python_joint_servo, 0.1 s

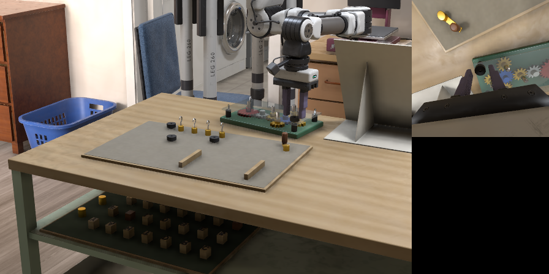R joints -28 96 86 90 -95 -94 -3, 772 -162 71, 0 0 -100, -85 -52 0, 37. Torso joints 607. Base. Camera 2338 -993 604, -89 33 -32, 35 94 -1
arm.servo_j([-0.493, 1.667, 1.496, 1.570, -1.665, -1.644, -0.059])
arm.gripper.move(0.037)
torso.move(0.607)
base.move(0.000, 0.000, 0.000)

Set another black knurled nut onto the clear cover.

arm.servo_j([-0.390, 1.678, 1.484, 1.517, -1.671, -1.662, -0.119])
